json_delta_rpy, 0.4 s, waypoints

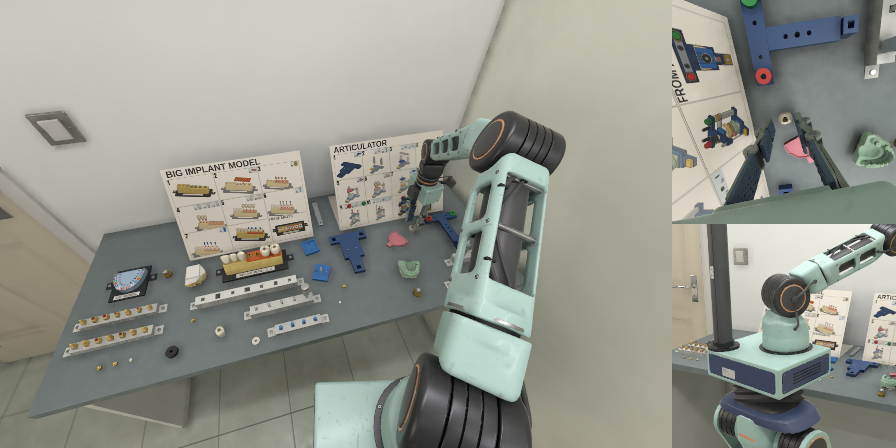R 627 -161 54, 0 0 -100, -94 -35 0, 35. Base. Camera -1 133 741, 67 -2 -74, -3 -100 0

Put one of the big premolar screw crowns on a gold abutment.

{"arm": {"position": {"x": -2.8, "y": 0.3, "z": -27.2}, "rotation": {"roll": 0.0, "pitch": -0.4, "yaw": 1.3}}, "base": {"forward": 0.0, "left": 0.1, "turn_left": 0.0}}
